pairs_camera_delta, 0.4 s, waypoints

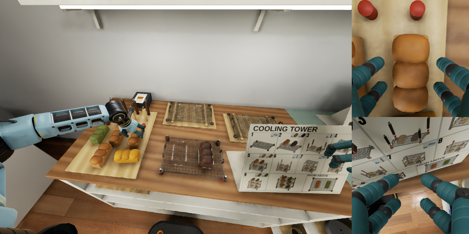R 509 137 361, 6 60 80, 95 21 -23, 27, tips 19 -22 131, 19 21 131, -19 21 131, -19 -21 131. L -226 89 646, 3 50 87, 99 7 -8, 64, tips 19 40 131, 19 -40 131, -19 -40 131, -19 40 131. Base. Head 6 44. Camera 1431, 0 -72 -69

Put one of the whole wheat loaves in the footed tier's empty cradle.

R: position x=+0 y=+0 z=+0 grip=-1 thumb thumb_x=+0 thumb_y=+0 thumb_z=+0 index index_x=+0 index_y=+0 index_z=+0 middle middle_x=+0 middle_y=+0 middle_z=+0 ring ring_x=+0 ring_y=+0 ring_z=+0 | L: position x=+0 y=+18 z=+15 grip=+1 thumb thumb_x=+0 thumb_y=+0 thumb_z=+0 index index_x=+0 index_y=-1 index_z=+0 middle middle_x=+0 middle_y=-1 middle_z=+0 ring ring_x=+0 ring_y=+1 ring_z=+0 | base forward=+0 left=+0 turn_left=+0.0 | head pan=-0.1 tilt=+0.0
